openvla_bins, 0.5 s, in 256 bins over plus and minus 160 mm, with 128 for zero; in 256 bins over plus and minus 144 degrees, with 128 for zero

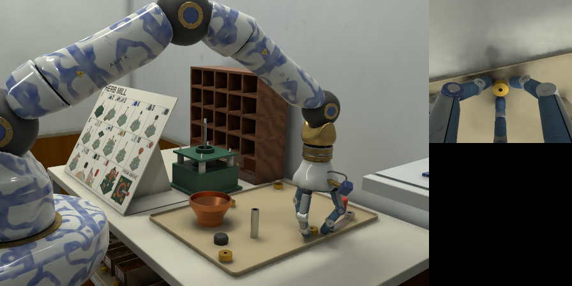R 205 177 897, -2 97 22, -100 -4 9, 34, tips 0 -25 147, 22 12 146, -22 12 146. Base. Camera 1219, 1 -97 -23

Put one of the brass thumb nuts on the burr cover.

128 128 128 128 128 128 40 128 132 128 124 127 128 131 127 128 128 128 128
